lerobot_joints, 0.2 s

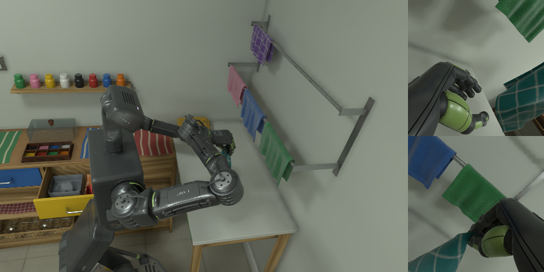R joints 115 21 -86 119 56 -100 96, 466 -11 597, 41 -2 -91, 91 -4 41, 0, tips 15 43 124, 21 52 126, 5 48 126, -12 47 121, -27 49 110. L joints 33 57 -48 91 147 -39 -12, 484 165 361, -20 -95 -25, -98 22 -3, 34, tips 15 -22 124, 21 -71 126, 4 -71 126, -13 -71 122, -28 -74 109. Torso joints 471. Base. Camera -14 -852 1383, 32 73 -60, 94 -33 10
{"right_j1.pos": 114.7, "right_j2.pos": 20.6, "right_j3.pos": -85.9, "right_j4.pos": 118.9, "right_j5.pos": 55.5, "right_j6.pos": -100.0, "right_j7.pos": 95.7, "right_grip.pos": 0, "right_thumb_x.pos": 14.8, "right_thumb_y.pos": 42.7, "right_thumb_z.pos": 124.2, "right_index_x.pos": 21.1, "right_index_y.pos": 51.9, "right_index_z.pos": 126.0, "right_middle_x.pos": 4.6, "right_middle_y.pos": 48.2, "right_middle_z.pos": 126.3, "right_ring_x.pos": -12.1, "right_ring_y.pos": 47.3, "right_ring_z.pos": 121.1, "right_little_x.pos": -27.1, "right_little_y.pos": 49.3, "right_little_z.pos": 109.6, "left_j1.pos": 32.9, "left_j2.pos": 57.3, "left_j3.pos": -48.1, "left_j4.pos": 90.6, "left_j5.pos": 147.1, "left_j6.pos": -39.3, "left_j7.pos": -11.9, "left_grip.pos": 35, "left_thumb_x.pos": 14.7, "left_thumb_y.pos": -22.4, "left_thumb_z.pos": 124.3, "left_index_x.pos": 21.1, "left_index_y.pos": -71.4, "left_index_z.pos": 125.6, "left_middle_x.pos": 3.7, "left_middle_y.pos": -70.8, "left_middle_z.pos": 125.6, "left_ring_x.pos": -12.6, "left_ring_y.pos": -71.3, "left_ring_z.pos": 121.6, "left_little_x.pos": -28.0, "left_little_y.pos": -73.6, "left_little_z.pos": 109.2, "t1.pos": 471.0, "forward.pos": 0.0, "left.pos": 0.0, "turn_left.pos": 0.0}

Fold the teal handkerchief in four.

{"right_j1.pos": 114.7, "right_j2.pos": 20.6, "right_j3.pos": -85.8, "right_j4.pos": 118.9, "right_j5.pos": 55.6, "right_j6.pos": -100.0, "right_j7.pos": 95.6, "right_grip.pos": 0, "right_thumb_x.pos": 17.6, "right_thumb_y.pos": 64.8, "right_thumb_z.pos": 114.5, "right_index_x.pos": 19.6, "right_index_y.pos": 37.1, "right_index_z.pos": 119.6, "right_middle_x.pos": 4.6, "right_middle_y.pos": 41.0, "right_middle_z.pos": 122.6, "right_ring_x.pos": -12.1, "right_ring_y.pos": 47.2, "right_ring_z.pos": 121.1, "right_little_x.pos": -27.1, "right_little_y.pos": 49.2, "right_little_z.pos": 109.6, "left_j1.pos": 30.8, "left_j2.pos": 55.6, "left_j3.pos": -46.0, "left_j4.pos": 89.4, "left_j5.pos": 146.3, "left_j6.pos": -40.6, "left_j7.pos": -10.3, "left_grip.pos": 35, "left_thumb_x.pos": 14.9, "left_thumb_y.pos": -22.9, "left_thumb_z.pos": 124.4, "left_index_x.pos": 21.0, "left_index_y.pos": -71.0, "left_index_z.pos": 125.6, "left_middle_x.pos": 3.8, "left_middle_y.pos": -70.8, "left_middle_z.pos": 125.6, "left_ring_x.pos": -12.5, "left_ring_y.pos": -71.4, "left_ring_z.pos": 121.6, "left_little_x.pos": -27.9, "left_little_y.pos": -73.4, "left_little_z.pos": 109.3, "t1.pos": 471.0, "forward.pos": 0.0, "left.pos": 0.0, "turn_left.pos": 0.0}
